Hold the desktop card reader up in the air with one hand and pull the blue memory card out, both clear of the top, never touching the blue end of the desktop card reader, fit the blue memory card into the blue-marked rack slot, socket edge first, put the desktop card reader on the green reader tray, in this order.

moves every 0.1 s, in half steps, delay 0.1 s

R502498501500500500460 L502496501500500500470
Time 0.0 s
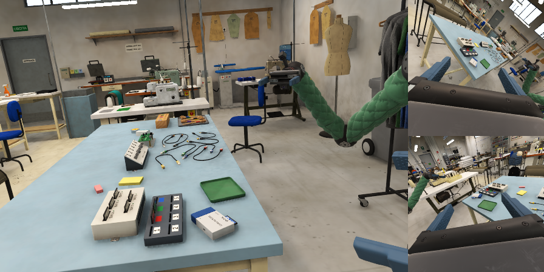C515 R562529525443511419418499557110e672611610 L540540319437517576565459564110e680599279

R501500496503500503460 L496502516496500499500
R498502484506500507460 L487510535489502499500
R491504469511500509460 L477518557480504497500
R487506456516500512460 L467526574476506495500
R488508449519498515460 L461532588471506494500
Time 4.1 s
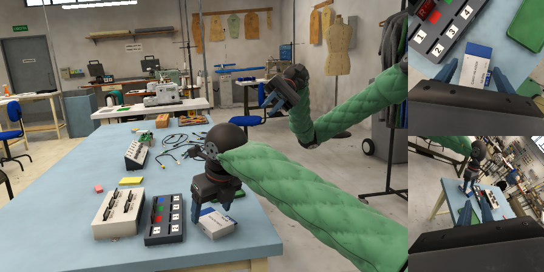C515 R542542466440535428437425516020e620602591 L494595413479591535586500552080e596584315

L496522509
L498514507
L499508504
hold
hold
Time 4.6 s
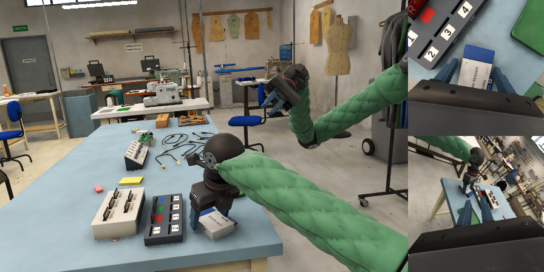C515 R542542466440535428437424516020e620602591 L493600415479591535586500552080e596586317

L502496499500500500472
hold
hold
hold
hold
hold
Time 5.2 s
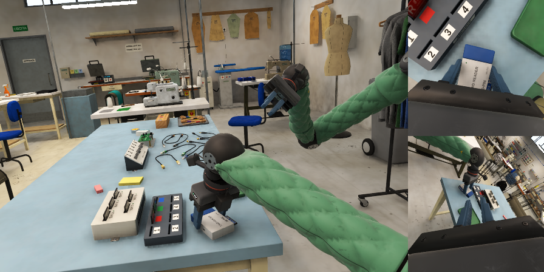C515 R542542466440535428437425516020e620602591 L493600415479591535586500552062e596586317

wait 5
L502494499
hold
hold
hold
R497500482507498504500 L502474501
R491504463513496509500 L504452501502500499500
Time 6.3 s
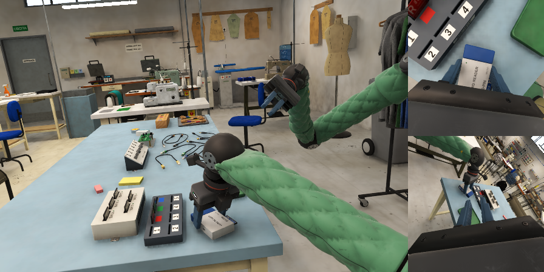C515 R542542465440535428437424516020e620602591 L493600415479592535586500552062e596586317

R485508442518494512500 L506438500509494493500
R480512431521492515500 L509440502516488485500e486500516
R474516422526492518500 L512438505523484477500
R471522421528490517500 L514438506524484474500
R467522422528490517500 L518436505521484473500
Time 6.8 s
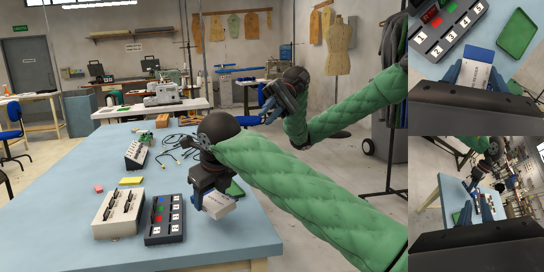C515 R536546449439541432446416497020e607600581 L495585415487589544580483558062e594584318

R466526424526488518500 L523438506521484473500
R465528427526488518500 L526442505520484474500
R461530430528488517500 L528448504518486474500
R459530437525490516500 L526460503515490479500
R459532445520490513500e468488453 L522470504510492485500
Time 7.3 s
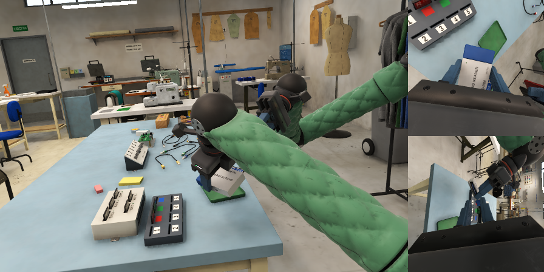C515 R526554429440548436461412471020e593593567 L501571416500581558564456563062e593584319

R467528457512494507500 L513482502506496492500
R477520471
R487508485 L503496503
hold
hold
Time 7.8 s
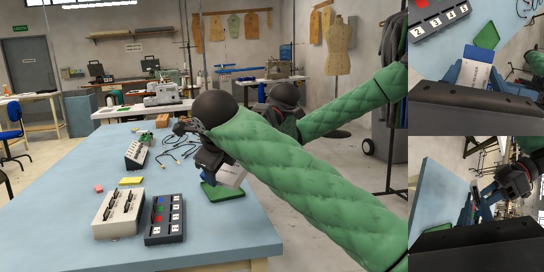C515 R518560420440550438466414463020e588592559 L503569416502579561560450562062e593584319

hold
R502498501
hold
L501498504
hold
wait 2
